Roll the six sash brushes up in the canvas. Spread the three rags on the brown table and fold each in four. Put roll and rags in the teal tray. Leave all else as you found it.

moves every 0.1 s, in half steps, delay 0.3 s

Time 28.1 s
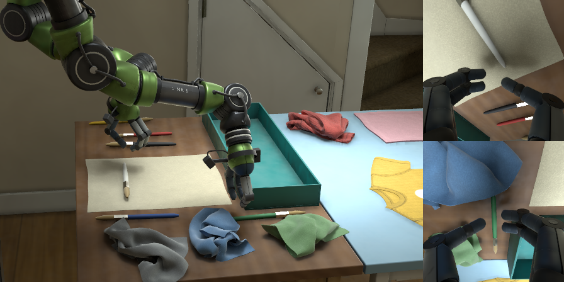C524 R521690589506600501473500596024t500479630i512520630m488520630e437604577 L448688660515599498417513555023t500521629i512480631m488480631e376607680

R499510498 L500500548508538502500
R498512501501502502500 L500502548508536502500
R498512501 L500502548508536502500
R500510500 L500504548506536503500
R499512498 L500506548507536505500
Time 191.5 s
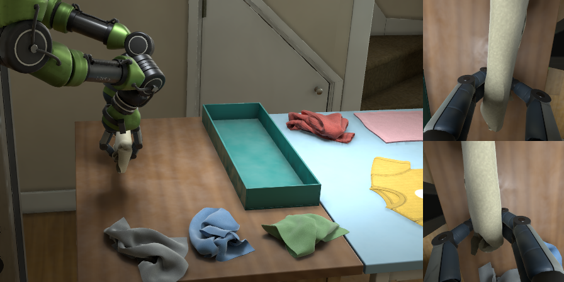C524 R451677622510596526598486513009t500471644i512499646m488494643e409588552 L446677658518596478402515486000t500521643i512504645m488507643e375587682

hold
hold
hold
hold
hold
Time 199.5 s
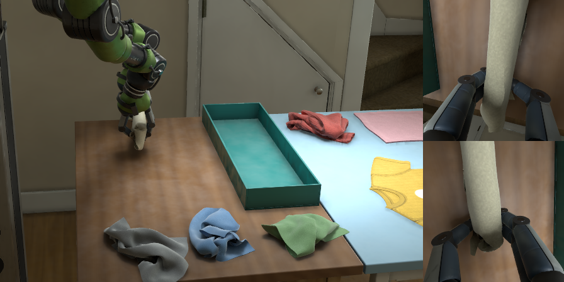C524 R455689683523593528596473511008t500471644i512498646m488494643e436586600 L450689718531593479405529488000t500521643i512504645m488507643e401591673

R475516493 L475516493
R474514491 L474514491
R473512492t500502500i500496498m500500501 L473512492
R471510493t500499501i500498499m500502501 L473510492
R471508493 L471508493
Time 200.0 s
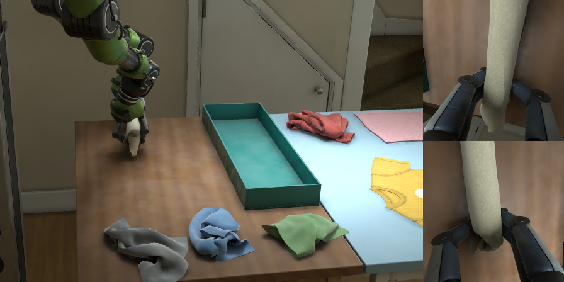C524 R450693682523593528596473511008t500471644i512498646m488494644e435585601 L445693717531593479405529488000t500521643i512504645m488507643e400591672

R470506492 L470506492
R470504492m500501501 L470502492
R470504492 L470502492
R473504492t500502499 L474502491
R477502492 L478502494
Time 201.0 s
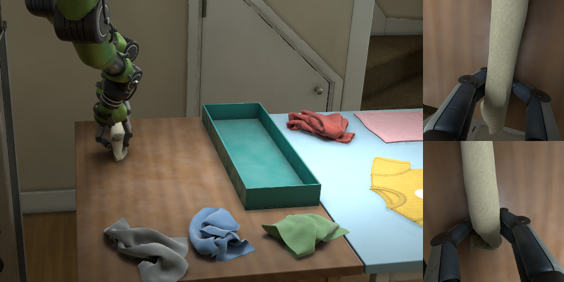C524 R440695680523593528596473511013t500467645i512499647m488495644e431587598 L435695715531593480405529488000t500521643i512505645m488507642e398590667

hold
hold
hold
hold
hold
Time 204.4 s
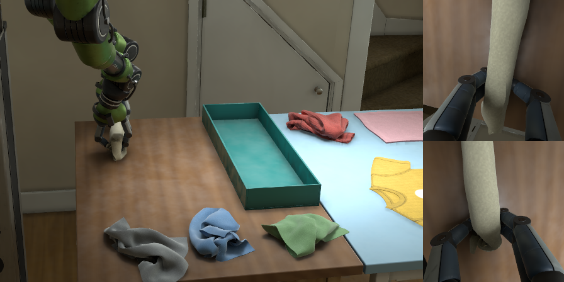C524 R439695680523593527596473511012t500468644i512499646m488496644e431587599 L435695715530593479405528488000t500521643i512504645m488507642e398591667

R494504497499500507500t500487500i500529498m500536497 L494502497499500507500t500520501m500461498
R493504495499500507500t500488500i500516498m500526495 L491504496499500507500t500518501m500473496
R490504494498500505500t500489500i500507499m500508498 L491506496498500505500t500517500i500495500m500493499
R490504494498500505500t500490500m500498501 L490508494498500505500t500516500i500498500m500503501
R491506496498500505500m500493502 L490508494498500505500m500507501
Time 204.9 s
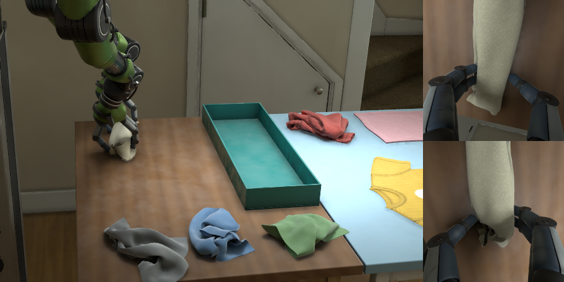C524 R438695680518595527597478511066t500459645i512541647m488544646e432586600 L434695715525595479403523488064t500538645i512459647m488455646e398591668

R491506496498500505500 L488508495498500505500t500513500
R491506496498500505500t500495501 L488508495
R491504496498500505500 L488508495499500503500
R493504495500500504500 L489508492499500503500t500508500
R493504495500500504500t500497500 L489508492498500505500t500507500
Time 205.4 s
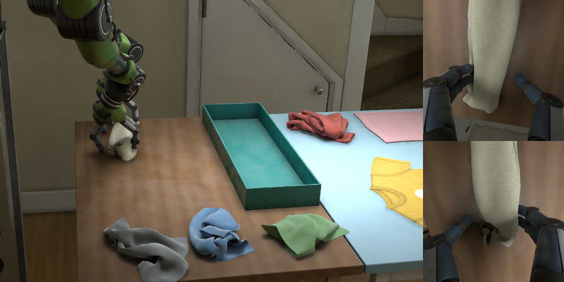C524 R436695680513596526598483511075t500453645i512544646m488545646e432586601 L432695715520596479402517488074t500547645i512456647m488455646e399591669

R490506494500500504500t500499500 L490508494t500506500
R490506494498500505500 L490508494499500503500t500504500
R491504496498500505500t500501500 L490506494499500503500t500503500
R491504496498500505500 L488506495498500505500
R491504496498500505500t500501500 L488506495498500505500t500502500
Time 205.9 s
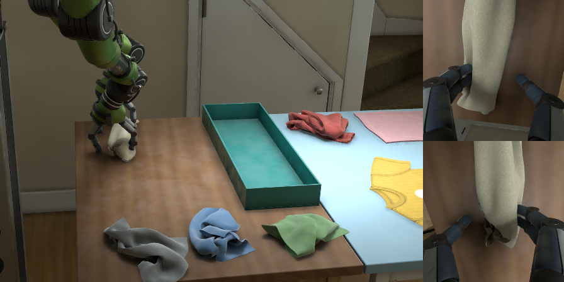C524 R435696679509596526599488511076t500452646i512544646m488544646e433586602 L430696715515596478402513487076t500550645i512456646m488456646e399591670

R491504496498498505500 L491506496500500504500t500501500
R491504496499498507500t500502500m500497501 L491504496499500503500t500500501
R490504494i500498501 L491504496499500503500t500499500
R490504494498500505500m500496501 L490504494t500499500
R490504494m500495501 L490504494
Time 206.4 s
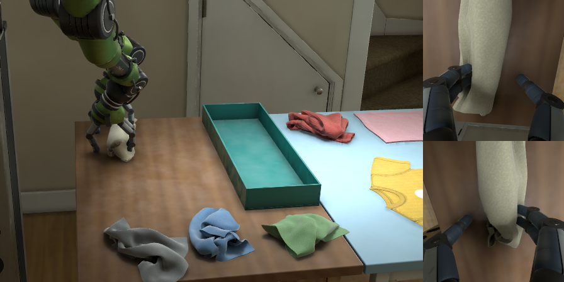C524 R433696679505597525599492512076t500453646i512545646m488546646e433585603 L428696714510597477401508488076t500549645i512456646m488456646e400591671

R491504496 L490504494m500501501
Rm500494501 L491502496t500501501
R495504496m500493500
Rm500493500
Rm500493500
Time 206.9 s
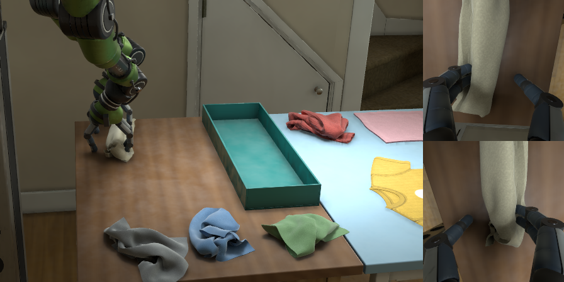C524 R431696679503597525599494512073t500454646i512543647m488547647e433585602 L427697714509597477401506488072t500545645i512456646m488455647e400591671

Ri500502500m500493500
L498504497t500504500
Ri500504501
hold
Ri500502500
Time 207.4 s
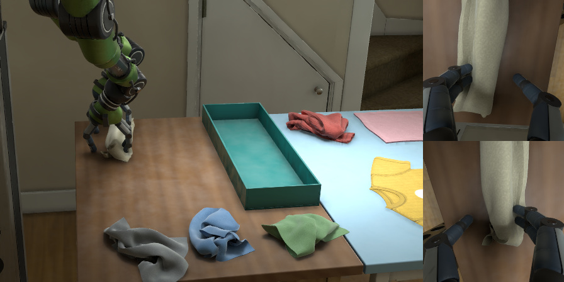C524 R431696679503597525599494512072t500454646i512541646m488545647e433585603 L427696714509597477401506488071t500544646i512456646m488456647e400591671

Lt500504499m500501499
Rm500499500
R499498498t500496500i500507500m500505500 Lt500510499i500495500m500496499
R499494498t500492500i500510500m500509500 L498498497t500513500i500493500m500492500
R501490497i500510499m500510499 L498492497t500512500m500492500
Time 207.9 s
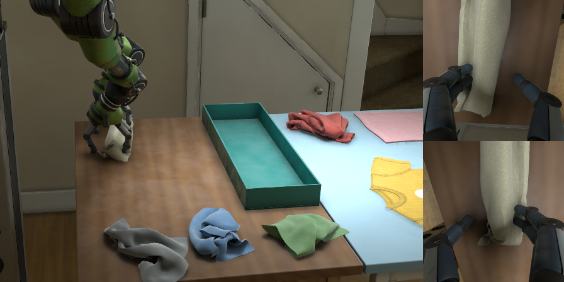C524 R431697678502597525599495512071t500455646i512544647m488541647e433585603 L427697714509597477401506488071t500545645i512456646m488456647e400591671

R502482499t500497500i500508499 L501482497t500508500m500496500
R503478498i500503500m500503500 L503476498t500499500m500499500
R503474496502500499500i500498500 L503472498501500497500t500495500
R503474496501500497500i500496500 L502472499
R503472496 L501472497501500497500t500496500
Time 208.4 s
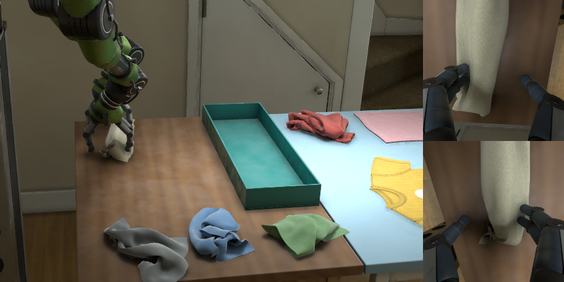C524 R431695678502597525599495512088t500448646i512555646m488551646e432586600 L427695714509597477401507487092t500558645i512449647m488449646e399591670

R501472497501500497500 L502474499501500497500
R501472497501500497500 L502474499501500497500
R502474495500500496500 L501474497500500496500
R502474495500500496500 L501472497
R501474493500500496500 L499474498500500496500
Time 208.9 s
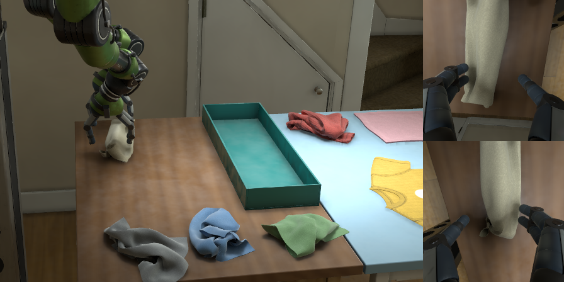C524 R432689678504597525599493512087t500448646i512552646m488551647e431588594 L428689714511597477401508487086t500552645i512449646m488449646e397590666

R500478496501500497500 L499478498
R501484497501500497500 L498484497501500497500
R499492498 L499490498
hold
hold
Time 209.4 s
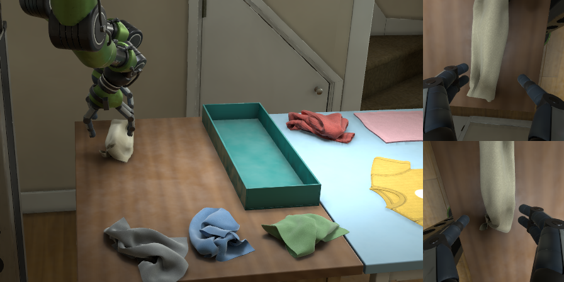C524 R433683677506597525599490512087t500448646i512551646m488551647e430589590 L428684714514596477401511488086t500552645i512449646m488449646e395590663

R500498496i500498500 L500498496t500498500i500501500m500502500
R505496481499500498500t500509500i500490501m500491500 L505494484502496499500t500490500i500510500m500510500
R512492461496498497500t500511500i500487501m500489500 L509488467503490498500t500487500i500512500m500513500
R522486437495498496500t500511500i500488500m500489500 L517482445508482498500t500487500i500512500m500512500
R531484416493498495500t500512500i500489500m500488500 L522478428508474498500t500488500i500512500m500512500
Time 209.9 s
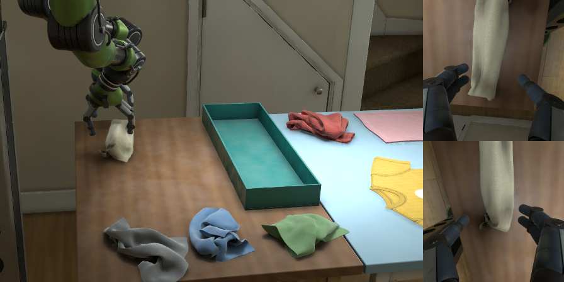C524 R433682677507597525599490512082t500450646i512549647m488550647e430589588 L428682713514596478402512487080t500549645i512452647m488452646e394590663

R536482404493498495500t500512500i500488500m500488500 L524478420509470500500t500488500i500512500m500512500
R538484400490498494500t500512500i500488500m500488500 L521480426506472499500t500488500i500512500m500512500
R539486402491498496500t500502500i500499500m500499500 L512488452504480500500t500498500i500502500m500502500
R538488409493498495500t500505499i500496499m500496499 L505494476t500494499i500505499m500504499
R525492438t500504500i500495500m500496500 Lt500499500i500501500m500501500
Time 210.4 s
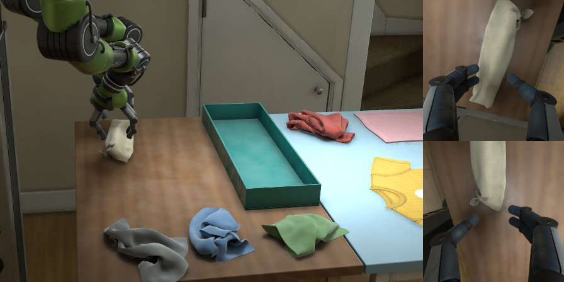C524 R440679659510597520598487514045t500469646i512530647m488531647e427591574 L433678699518598487406513470041t500529645i512471647m488471646e383586657

R513496470496500497500t500505500m500495500 Lt500495499i500504499m500504499
Ri500497500m500495500 Lt500499501i500502501m500502501
Rt500505499i500497499 Lt500498500i500502500m500501500
Rt500501500i500499500m500498500 Lt500494499i500505499m500504499
R499500498 L503500501t500501500i500501500m500501500
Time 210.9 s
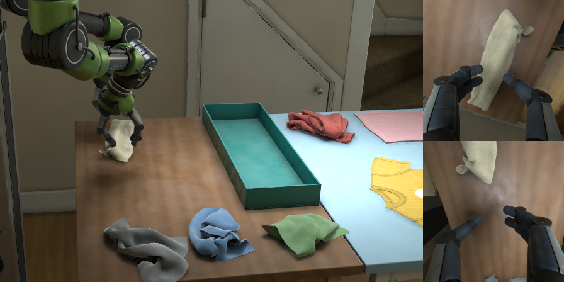C524 R445677646511598517598486515034t500474646i512524647m488526647e424591565 L434678696519598488407514466032t500524645i512475646m488475646e380586657

R507496484499500498500i500501500 L516500500
R515494466496498497500t500499500 L537500497503496501500
R528490443 L563500485505490502500
R538490426494498497500 L581500473507484505500
R543488414494500497500 L585500455506478506500
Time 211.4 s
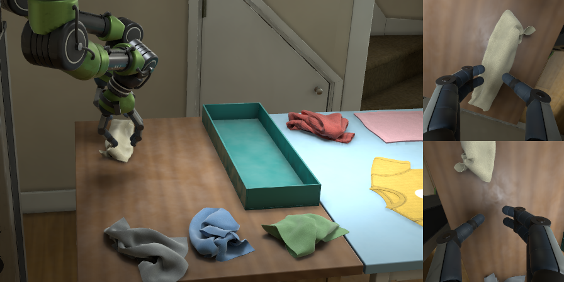C524 R446677644512598516598486516031t500475646i512524647m488524647e423591564 L436678696519598489407514465031t500525645i512476646m488476646e381586659

R543490409494500497500 L578500440505470509500
R543490409494500497500 L566500426504466507500
R540492408494500497500 L554498421502464508500
R540492408494498497500 L542498419502462508500
R539494407494498497500 L534498419499462507500
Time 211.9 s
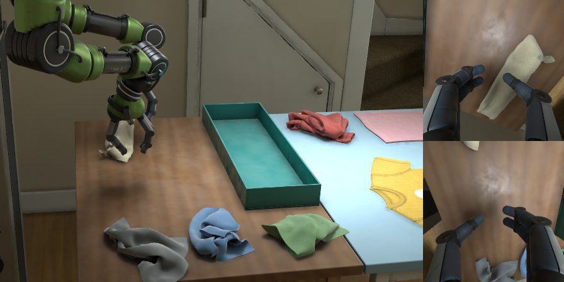C524 R456674626513598512597485517032t500475645i512524646m488524647e416590557 L454678686514599498414511450032t500525645i512476646m488476646e385589672

R540494408494500497500 L527498418499462507500
R540498408494500497500 L523498418497462506500
R540498408494500497500 L517500419497460506500
R539500407493500499500 L513500421497460506500
R539500407 L509500422497460506500
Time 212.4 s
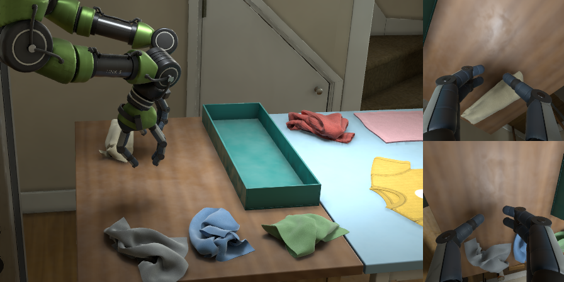C524 R465673605515599509597484518032t500475645i512524646m488524647e407589557 L462678668508600503432508427032t500525645i512476646m488476646e389590678

R539502407494500501500 L506500421496462505500
R539506407494500501500 L501500424495462503500
R538508405494500501500 L499500425495460503500
R537512406493500504500 L493500426495460503500
R537516410493500504500 L490502430495462503500
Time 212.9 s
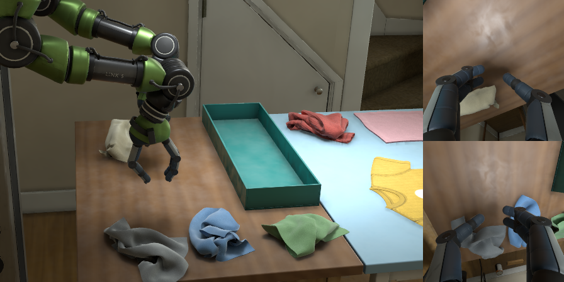C524 R474673584514599506597485519032t500475645i512524646m488524647e404589564 L464678651503600503456504410032t500525645i512476646m488476646e392590681

R531520425494500506500 L488502442494468501500
R523520443494500506500 L490502458496474500500
R512514468496500505500 L493500476
R504508486
hold
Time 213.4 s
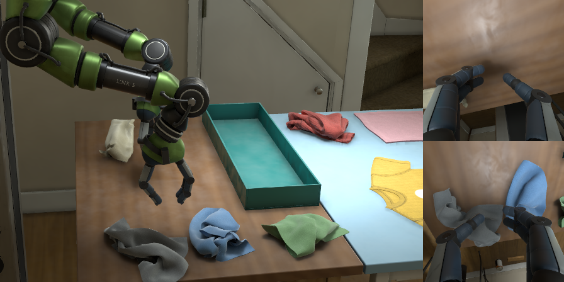C524 R481677566510599503598490519032t500475645i512524646m488524647e412590570 L462678636500600501481501402032t500525645i512476646m488476646e392590683

hold
hold
hold
hold
R500506500501502502500
R502514499499504503500
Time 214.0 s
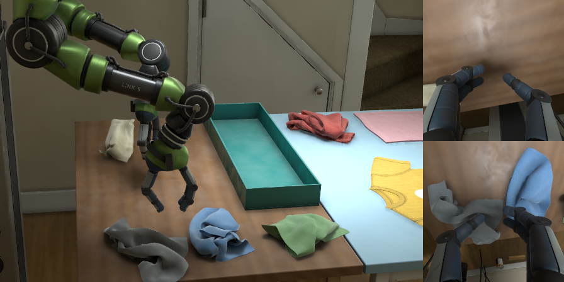C524 R482678564509600501598491520032t500475645i512524646m488524647e413591570 L462678635500600500484500401032t500525645i512476646m488476646e391590684

R504526495498508505500
R504534495499510507500
R507538496499508507500
R505540497499508507500
R505542497498506505500
R501542497498506505500
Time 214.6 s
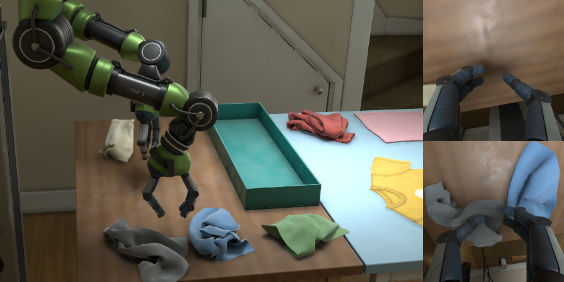C524 R483683564505600501599495515032t500475645i512524646m488524647e419591570 L462678635500600500484500401032t500525645i512476646m488476646e391590684

R502542499
R500538500499502503500
R498532501
R500524500
R497514499
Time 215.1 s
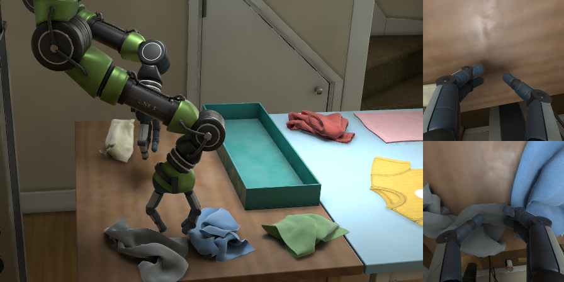C524 R484693563501600500599499511032t500475645i512524646m488524647e428591570 L462678635500600500484500401032t500525645i512476646m488476646e391590684

hold
hold
hold
hold
Rt500504500i500496500m500496500
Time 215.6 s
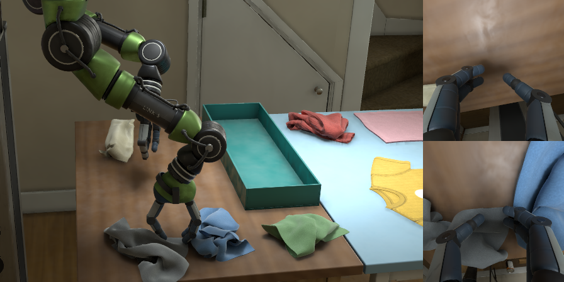C524 R484697563500600500599500511032t500475645i512524646m488524647e431591569 L462678635500600500484500401032t500525645i512476646m488476646e391590684

Rt500505500i500495500m500495500
Rm500495500
Rt500505500i500495500m500495500
Rt500505500i500495500m500495500
Rt500505500i500495500m500495500
Rt500505500i500495500m500495500
